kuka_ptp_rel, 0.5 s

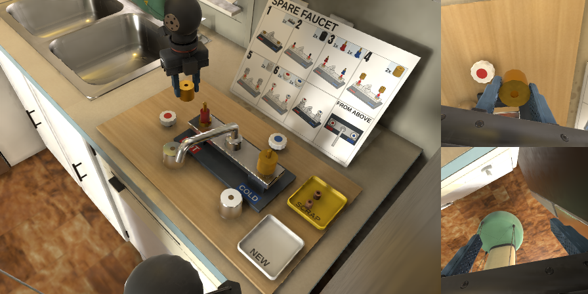R joints -7 27 -11 132 28 -115 29, 467 -275 982, 0 0 -100, 0 -100 0, 110. L joints 84 44 -111 100 -100 66 -37, 752 226 1015, 0 0 -100, 99 -10 0, 42. Torso joints 943. Base. Camera 451 -398 1575, 37 54 -75, 85 -53 3

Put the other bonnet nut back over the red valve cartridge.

L: PTP_REL {A1 2.66, A2 -3.60, A3 4.09, A4 3.23, A5 2.10, A6 5.86, A7 58.72}
L: GRIP(30.7)
